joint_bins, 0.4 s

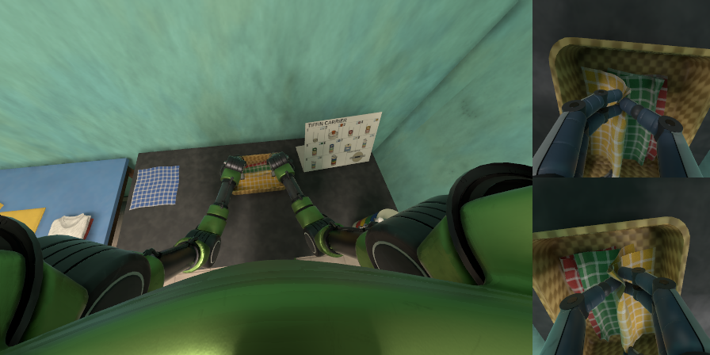R joints -17 5 82 -14 -50 -157, 548 -102 74, 0 0 -100, -100 1 0, 0, tips 0 -8 143, 12 4 145, -12 4 145. L joints -19 7 81 -15 -50 -156, 550 86 73, -1 0 -100, 100 -1 -1, 0, tips 0 7 142, 12 -7 144, -12 -5 144. Torso joints 778. Base. Camera 95 -7 962, 43 -5 -90, -11 -99 0

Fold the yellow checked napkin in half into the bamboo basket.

132 147 92 127 145 129 0 128 128 128 128 128 128 128 128 128 132 148 91 127 146 129 0 128 128 128 128 128 128 128 128 128 128 128 128 128
